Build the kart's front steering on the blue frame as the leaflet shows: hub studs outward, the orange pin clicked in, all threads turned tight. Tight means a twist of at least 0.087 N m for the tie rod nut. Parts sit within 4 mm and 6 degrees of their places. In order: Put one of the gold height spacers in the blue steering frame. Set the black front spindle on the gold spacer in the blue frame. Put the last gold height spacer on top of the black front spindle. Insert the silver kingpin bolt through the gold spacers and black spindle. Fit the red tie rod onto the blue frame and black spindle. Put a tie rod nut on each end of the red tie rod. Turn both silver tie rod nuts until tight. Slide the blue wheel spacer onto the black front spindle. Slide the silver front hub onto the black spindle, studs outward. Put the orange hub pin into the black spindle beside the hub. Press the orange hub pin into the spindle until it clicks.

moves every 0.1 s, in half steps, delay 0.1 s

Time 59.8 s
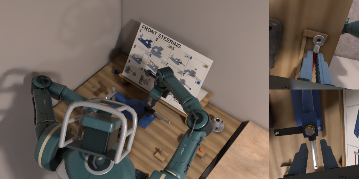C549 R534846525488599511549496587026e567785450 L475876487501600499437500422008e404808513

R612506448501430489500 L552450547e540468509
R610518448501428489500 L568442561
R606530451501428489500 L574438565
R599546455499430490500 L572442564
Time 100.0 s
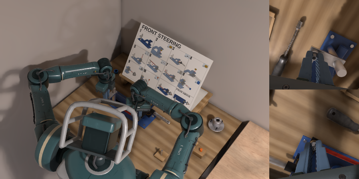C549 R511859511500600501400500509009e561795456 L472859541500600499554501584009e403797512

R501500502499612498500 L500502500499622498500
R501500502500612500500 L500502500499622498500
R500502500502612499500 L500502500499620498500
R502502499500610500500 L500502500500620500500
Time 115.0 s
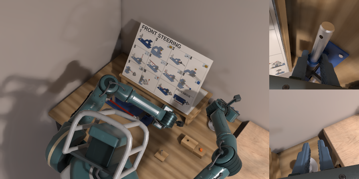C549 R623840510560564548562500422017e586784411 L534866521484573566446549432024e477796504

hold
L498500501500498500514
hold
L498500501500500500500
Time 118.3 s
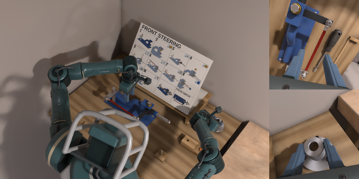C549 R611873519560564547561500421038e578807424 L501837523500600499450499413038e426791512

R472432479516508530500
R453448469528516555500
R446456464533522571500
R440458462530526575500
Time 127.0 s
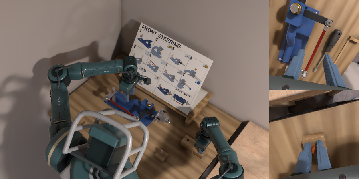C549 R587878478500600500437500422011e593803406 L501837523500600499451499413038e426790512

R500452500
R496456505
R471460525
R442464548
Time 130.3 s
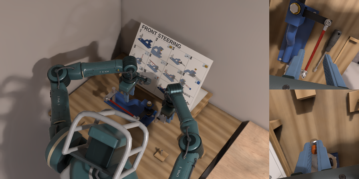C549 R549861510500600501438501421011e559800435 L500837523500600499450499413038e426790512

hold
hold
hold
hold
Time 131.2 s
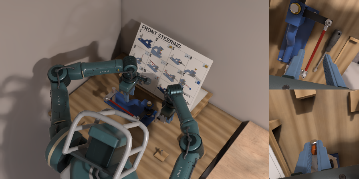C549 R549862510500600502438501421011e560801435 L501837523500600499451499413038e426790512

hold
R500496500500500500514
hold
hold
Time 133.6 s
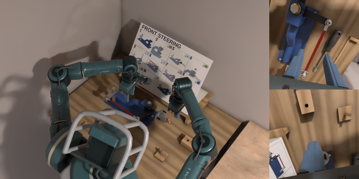C549 R554845503500600500438500422000e569789428 L501837523500600499451499413038e426790512

R475552537502502499500
R483546523
R491542512
R496532505
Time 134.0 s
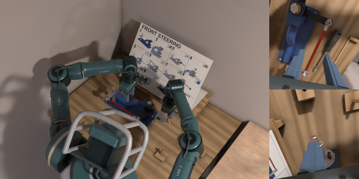C549 R549856510500600500437501422000e559797435 L501837523500600499450499413038e426790512

R498524501
R498522501
R498530501
hold
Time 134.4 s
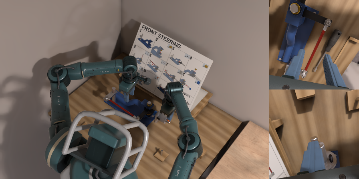C549 R549859510501600501437501423000e559799436 L500837523500600499450499413038e426790512

hold
R500500500
R503472494498500501526
R515444478500498500500
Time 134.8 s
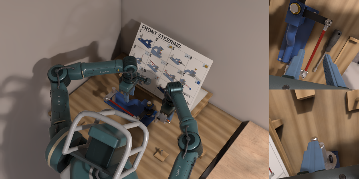C549 R549858510500600501437501422000e559799436 L501838523500600499451499413038e426791512

R530424458
R539422446
R541426445
R535436451498498501500
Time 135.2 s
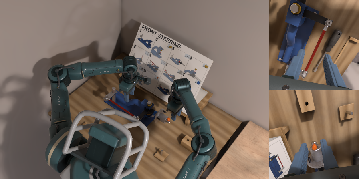C549 R556843501501600501438502422026e569790428 L501837523500600499450499413038e426790512

R530446458
R517470477
R505490493500500500500
hold
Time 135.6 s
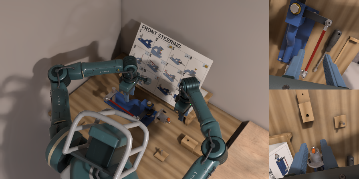C549 R561833494500600501438501421026e576783421 L501837523500600499451499413038e426790512

hold
hold
hold
hold
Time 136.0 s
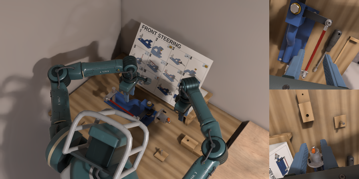C549 R561833494501600501438501421026e576783420 L501837523500600499451499413038e426790512

hold
hold
hold
hold
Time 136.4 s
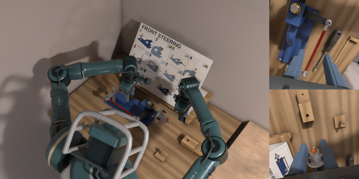C549 R561833494501600501438501421026e576783420 L501837523500600499450499413038e426790512

done
